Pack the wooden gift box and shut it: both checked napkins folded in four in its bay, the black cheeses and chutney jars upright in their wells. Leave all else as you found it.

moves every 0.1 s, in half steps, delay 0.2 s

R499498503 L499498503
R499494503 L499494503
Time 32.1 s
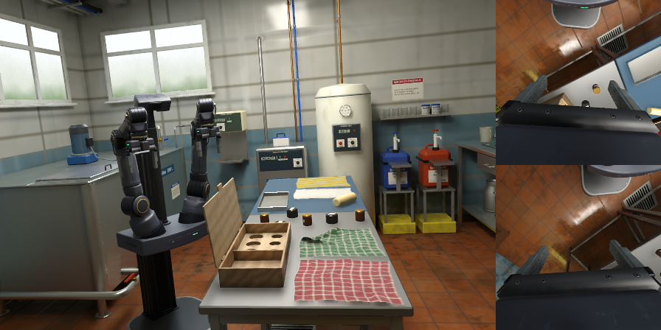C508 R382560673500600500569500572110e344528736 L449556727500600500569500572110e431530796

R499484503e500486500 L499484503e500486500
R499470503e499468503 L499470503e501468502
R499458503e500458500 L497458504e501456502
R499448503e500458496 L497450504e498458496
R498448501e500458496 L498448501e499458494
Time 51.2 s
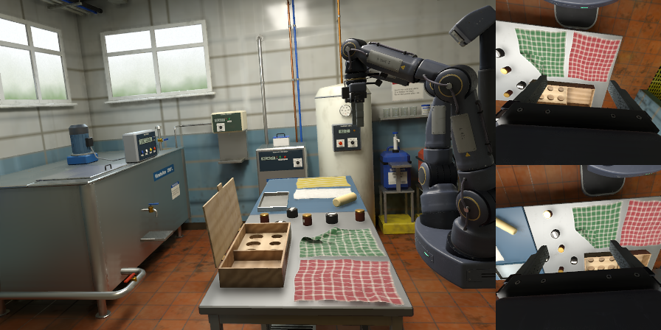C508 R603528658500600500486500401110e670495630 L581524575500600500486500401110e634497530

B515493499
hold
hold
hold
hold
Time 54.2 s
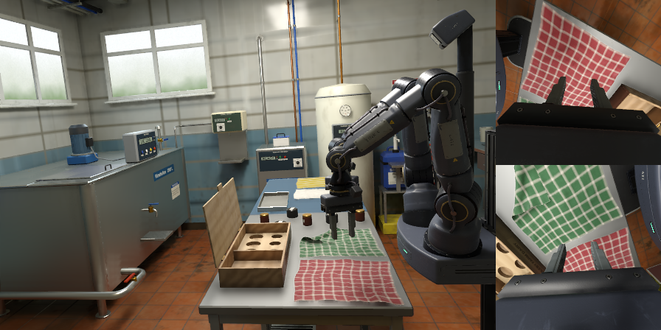C508 R576609597501600500588500453037e638503601 L560608530501600501400501491036e619500516

R482576437499466503500e470562410 L492580453500538500500
R484570443498468501500e475562421 L492572457501534502500
R492542466500480500500e485542454 L495542473499520503500
R498514487e495516482 L501514493498508501500
R503498501498500501500 L502498504
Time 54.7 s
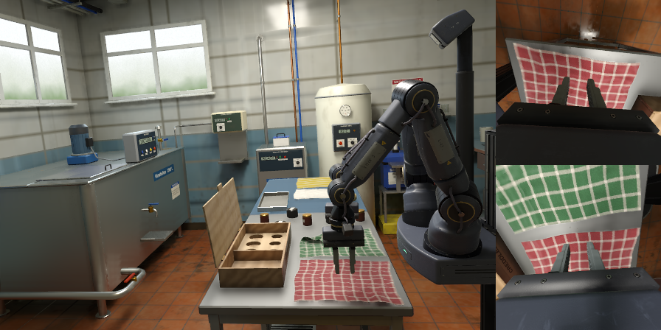C508 R572627583500600501598500478030e632518580 L558627519500600501402500520030e606506515

L502498504500500500500
R501498502
hold
L503496501
hold
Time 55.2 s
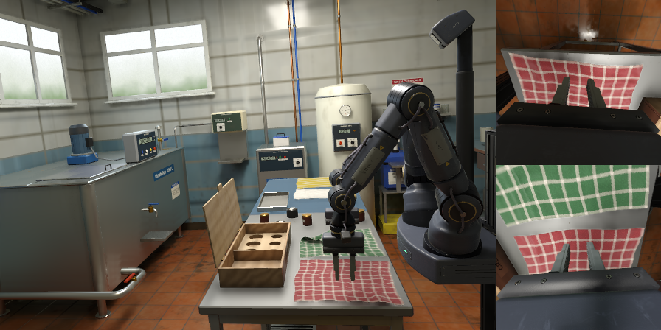C508 R572627583500600500598500479030e632518580 L558628519500600500402500521030e605506515

R502498504
R504496504
hold
hold
hold
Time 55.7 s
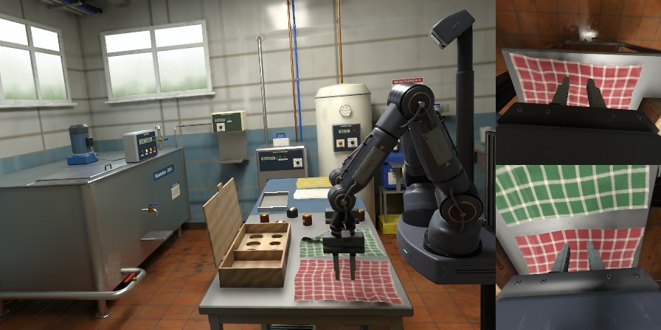C508 R572627583500600500598500479030e632517580 L558627519500600500402500521030e605506515

R504534498 L504534498
R504566494 L504564496e448528513
R504566494 L504566496
R503546496 L504546498
R504534500 L505534502
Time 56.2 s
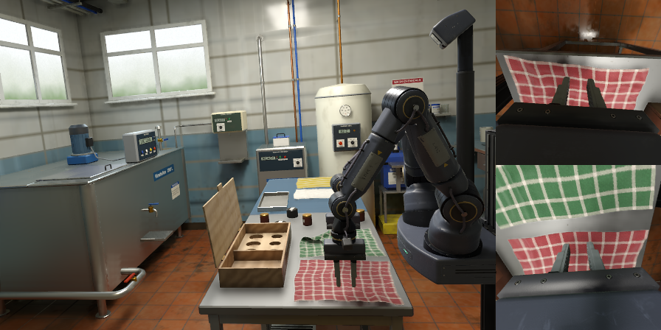C508 R572636582500600500598500479030e627522578 L558636518500600500402500521030e597511517

R505528502 L505526502
R504516503 L503514501
R503504501 L503508501
hold
hold
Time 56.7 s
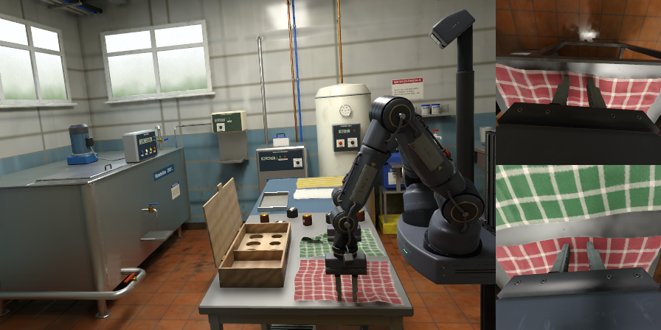C508 R572643582500600500598500479030e624525577 L558642518500600500402500521030e593514517

R501508502
R501512502 L503510501
hold
hold
R503512501500500500496 L503512501500500500496
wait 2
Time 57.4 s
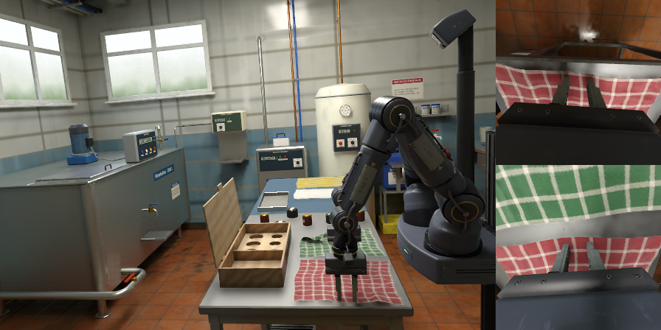C508 R572643582500600500598500479030e624525576 L558642518500600500402500521030e593514517

hold
R501512502500500500496 L503512501502500499496
hold
R503512501500500500496 L503512501500500500496
hold
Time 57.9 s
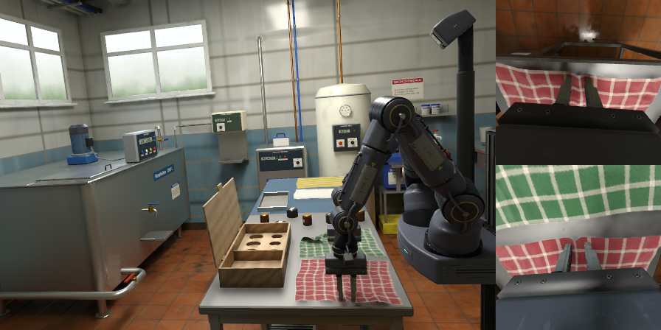C508 R572643582500600500598500479022e624525576 L558642518500600500402500521023e593514517

R503512501500500500496 L503512501500500500496
hold
R501512502500500500496 L503512501500500500496
hold
R501512502500500500497 L503512501502500499497
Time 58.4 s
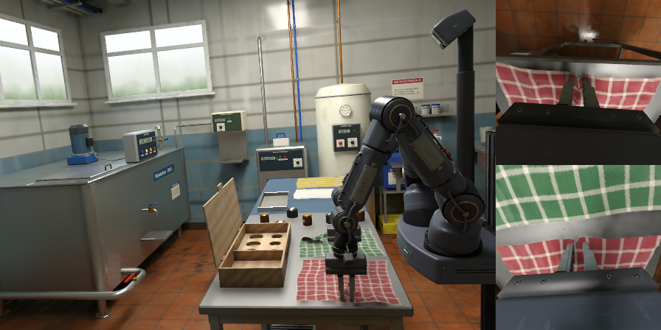C508 R572643582500600500598500479013e624525576 L558642518500600500402500521012e593514517

hold
R501512502500500500497 L503512501500500500497
hold
L503512501500502500497
hold
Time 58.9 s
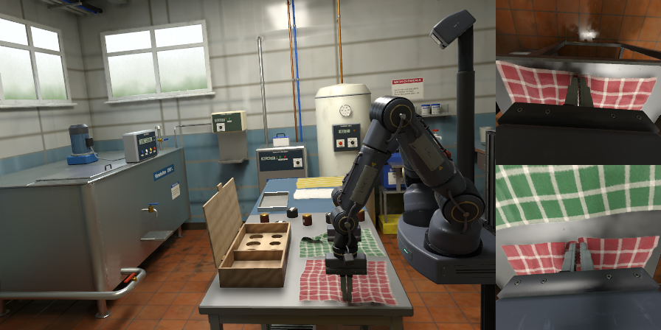C508 R572643582500600500598500479007e624525576 L558642518499600500402499521002e593514517

R503512501500500500497
L503512501499500498506
hold
hold
hold
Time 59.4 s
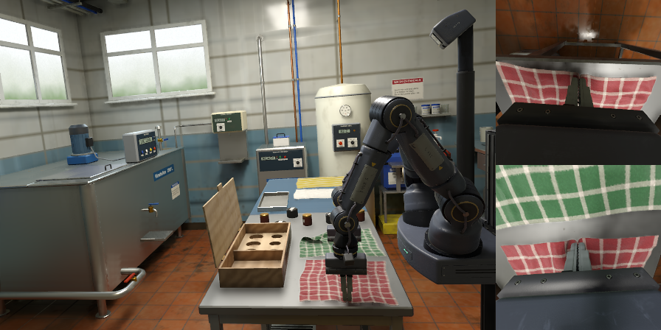C508 R572643581500600500598500479001e624525576 L558642518500600500402500521002e593514517

hold
hold
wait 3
R507468501 L507466501502500499490
R513422500 L515422499
R529396496497498495500 L533396494499498494500
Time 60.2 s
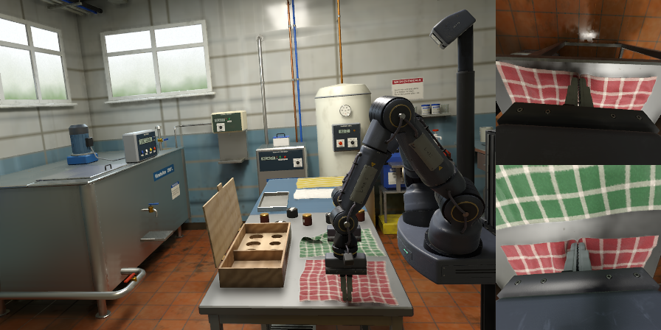C508 R573642582500600500598500479001e626524577 L559642518500600500402500521002e595512517

R546398494496496488500 L553398493496496488500
R553406493497496486500 L563406492496496484500
R558410491498496483500 L569410490495496482500
R563410491497496481500 L572410488495496480500
R565412492496494479500 L575412489496494479500
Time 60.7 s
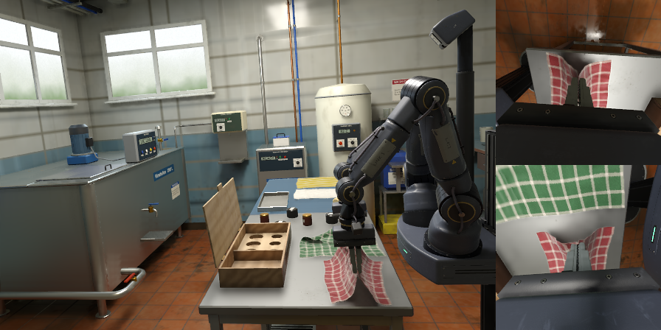C508 R582617580508600498598492481001e642511585 L570617516508600499402508519002e621501511

R573420490496496479500 L582420490495496478500
R579436487496498479500 L584434489495498478500
R555486493497500481500 L557484493496500479500
R517534498498500483500 L519532497496500484500
R472560507498500487500 L476558506498500487500
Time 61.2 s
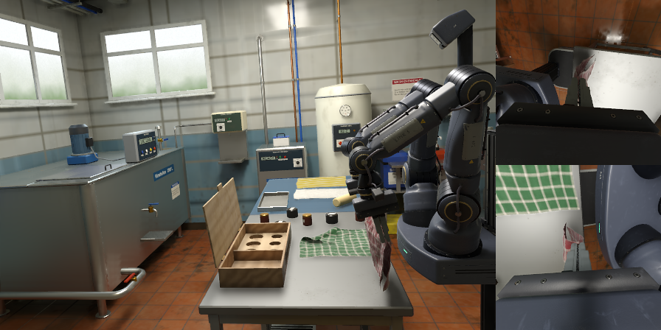C508 R600597577525597496595474485001e652504594 L589598513525597496405526515002e639500503

R445564510498500492500 L447562511497500490500
R433560514499500494500e413550457 L430560513498500492500e380518561
R427560515499500494500e412564450 L425558516499500494500e383530557
R422560515497500495500e417576450 L422558515500500496500e392540548
R425556516497500495500e417574468 L427556515498500496500
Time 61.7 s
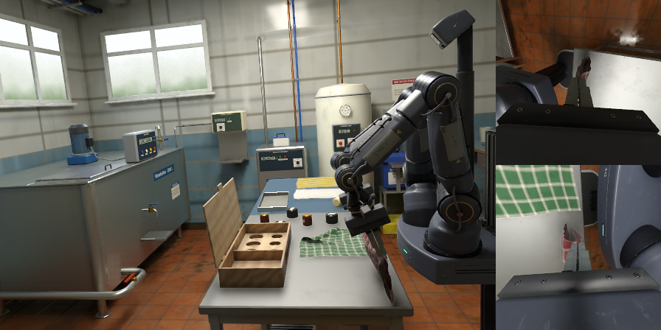C508 R589612578535594495592465485001e632516583 L579613515536593494408536515002e610504516

R425558516499500494500 L424558514498500496500
R422558515 L423556517500500496500
R422560515498500496500 L422558515500500496500
R427556515497500495500 L427556515498500496500
R441546512 L441546512498500496500
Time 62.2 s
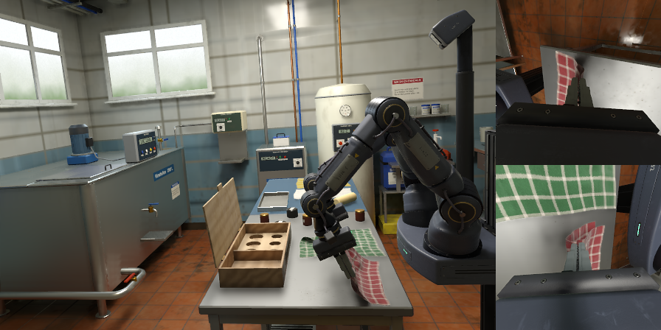C508 R568628582540591494590460485001e609535580 L558628518540591494410541515002e586519524

R455536509499500498500 L456536511
R471528506e471550497 L470528506
R485518505e489538488 L478524505500500500500
L488514504
R501500502
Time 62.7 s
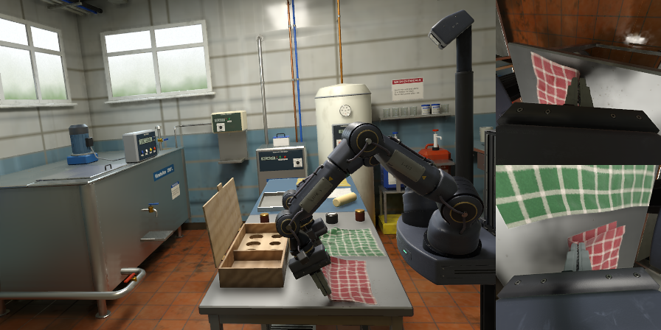C508 R555639584543590493589456486001e598548581 L544639520543590493411543514002e575532527

hold
L503498501
hold
hold
hold
hold
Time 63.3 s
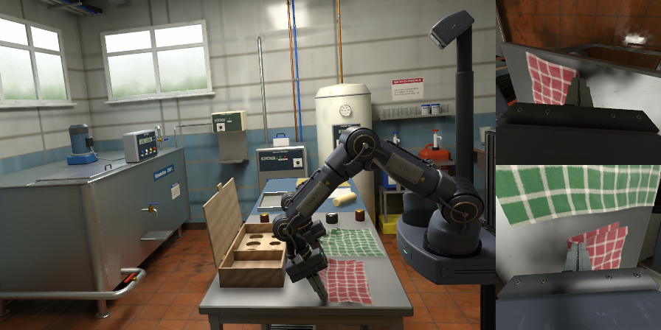C508 R554639584543590493589457486001e598548581 L543641521543590493411543514002e574533527

L504498503
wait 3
R486502507503500514500 L487498505502500513500
R470502511505500527500 L473498509504500525500
R463502512506500533500 L468496512506500533500
R463502512506500533500 L466496513506500533500
R464502514506500533500 L466496513506500533500
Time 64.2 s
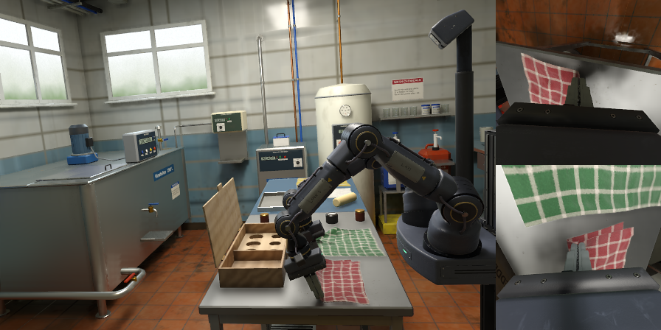C508 R549640585528596496595471485001e601546579 L538641522529596495406529515002e577529526

R466502513505500531500 L468498512505500531500
R479500508504500521500 L481498507502500521500
L496496504
L501498502
hold
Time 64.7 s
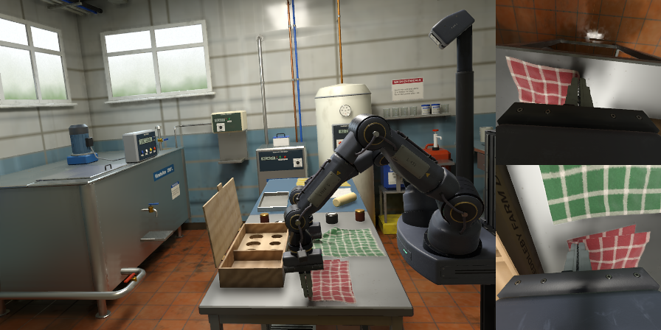C508 R542640588508600499598492484001e605544576 L532640524508600498402508516002e581524525

hold
hold
R503500501
hold
R503500501
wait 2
R503496501500500500508
R503494501500500500517
R501492502
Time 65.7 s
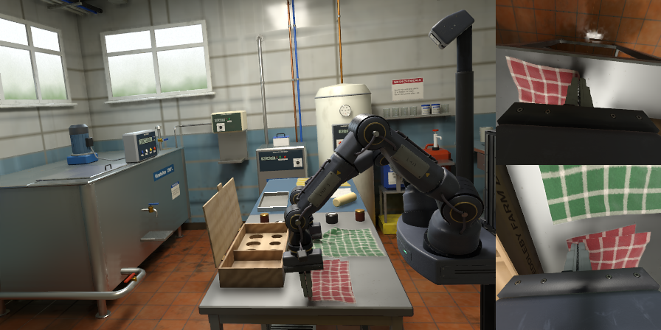C508 R542641587508600499598492484001e606544576 L532640524508600498402509516002e581524525

R503490501
R507470496
R515454490499500503508
R536466477501500506500 L503498501501500502500
R555488463502500508506
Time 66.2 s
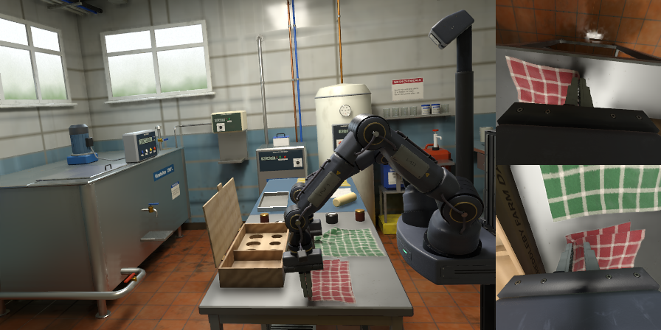C508 R543635586507600499598492484024e608540576 L532640524508600498402509516002e581524525

R564504458503500510500
R562510459501500511500
R546528472
R526542485
R510542497
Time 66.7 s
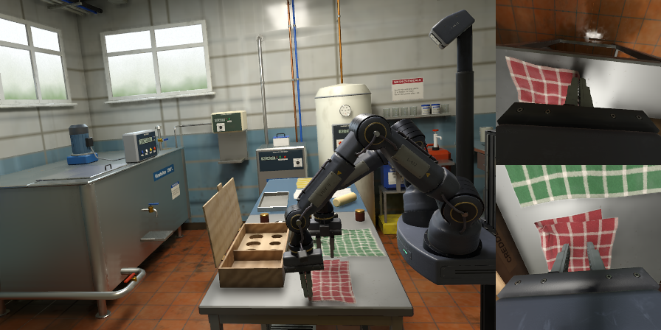C508 R558636576499600500599501484030e624536568 L532640524508600499402508516002e581524524

R504530500 L501498502
R503514501
R501504502
R492504506
R483504511
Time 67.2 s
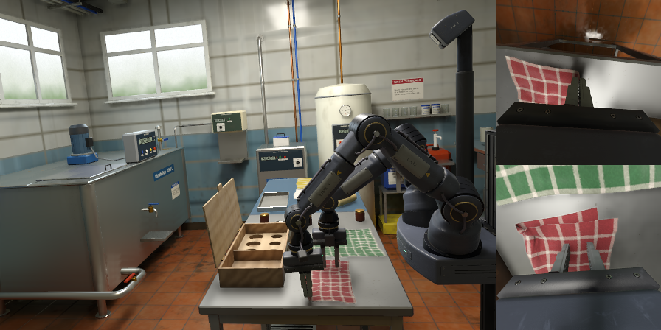C508 R559642576500600500599500484030e622539566 L532640524508600499402508516002e581524524

R477504516
R477504516
R477504516
R479504515
R486504512
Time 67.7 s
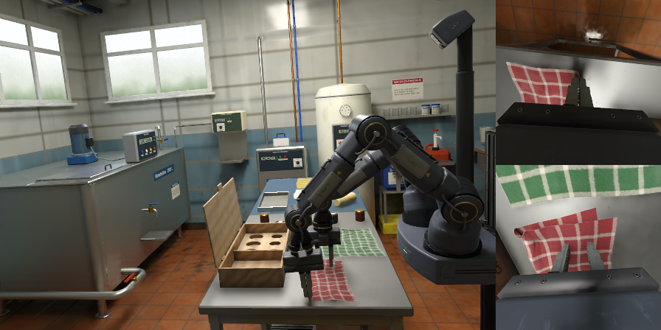C508 R553642579500600500599500484030e618540569 L532640524508600499402508516002e581524524

hold
hold
hold
R513504498
R523504493
R528504488
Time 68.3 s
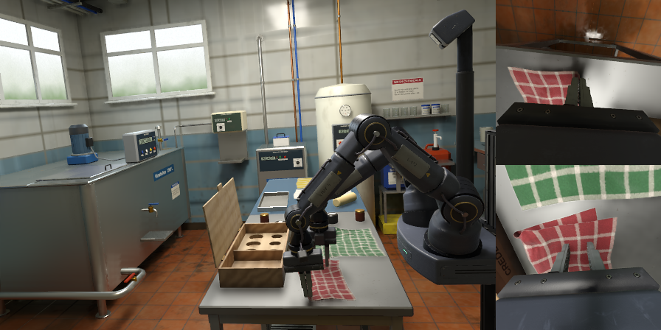C508 R551642580500600500599500484030e617541569 L532640524508600499402508516002e581524524

R528504488
R529504487
R529500490
R519478493
R503456501
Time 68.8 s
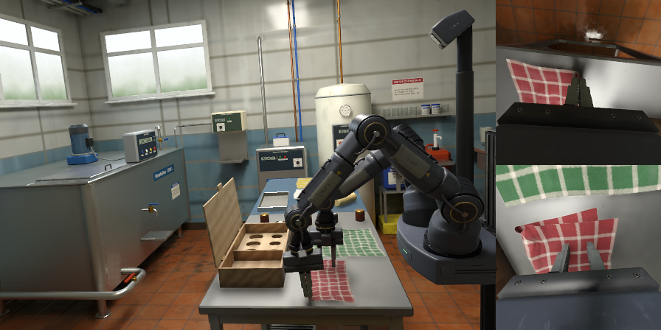C508 R557642576500600500599500484030e622539567 L532640524508600499402508516002e581524524

R480454514
R462468526
R449486532
R442494536
R442500536
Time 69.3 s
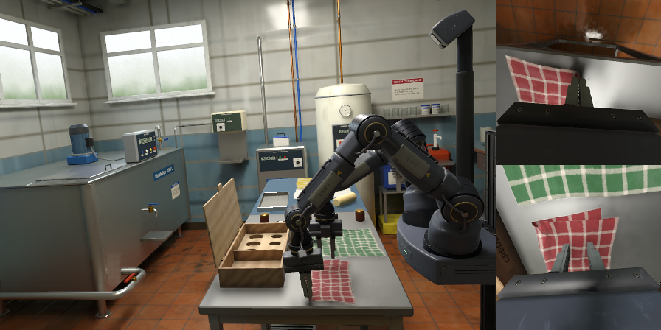C508 R553634579500600500599500484030e619536570 L532640524508600499402508516002e581524524

R447500533
R469498523
R491498509
hold
hold
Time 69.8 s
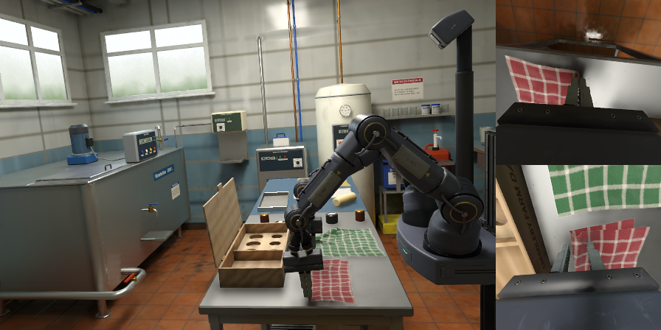C508 R541634586500600500599500484030e610539575 L532640524508600499402508516002e581524524

R502512504
R503524505
R503530505
R503528505
R503516505
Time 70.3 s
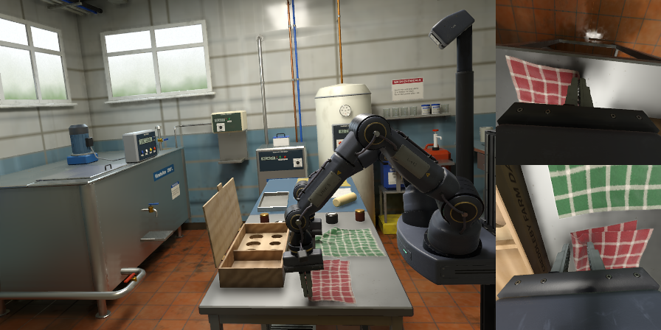C508 R541638587500600500599500484030e608541575 L532640524508600499402508516002e581524524

hold
R503500501
R503500501500500500496
hold
hold
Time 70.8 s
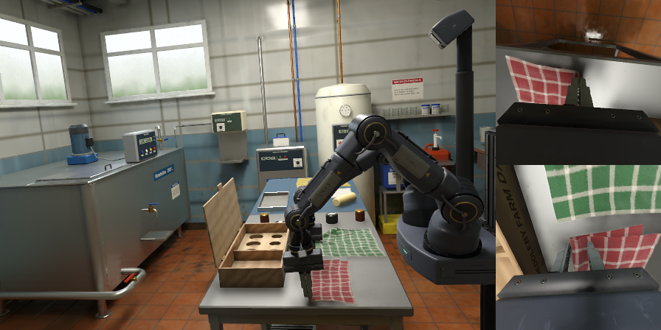C508 R541641587500600500599500484030e608543575 L532640524508600499402508516002e581524524

R501498502500500500496
hold
R503498501500500500496
R503498501
R503498501500500500496
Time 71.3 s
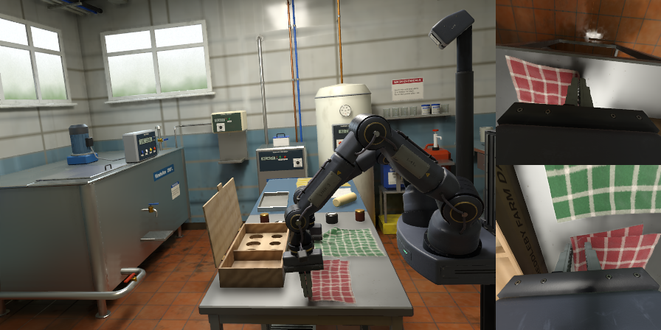C508 R541641587500600500599500484018e608543575 L532640524508600499402508516002e581524524

hold
R501498502501500502496
hold
R503498501500500500497
hold
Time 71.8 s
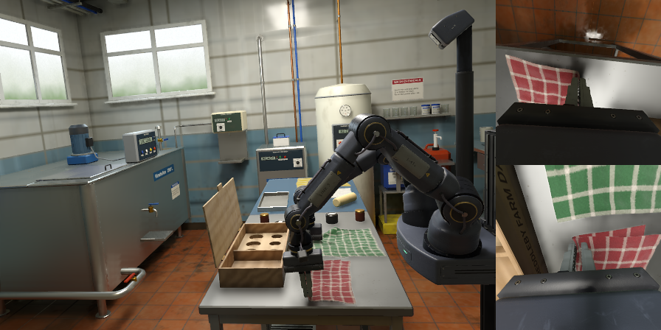C508 R541641587500600501599501484010e608543575 L532640524508600499402508516002e581524524

R503500501498500501497
hold
hold
hold
hold
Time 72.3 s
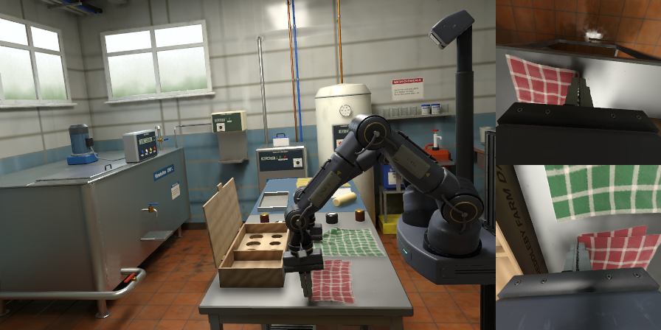C508 R541641587499600500599501484002e608542575 L532640524508600499402508516002e581524524

R502496504500500500510
R501494502500500500516
R503494501
R503488501
R504460503e511488499
R507434505
R519434511495506503500
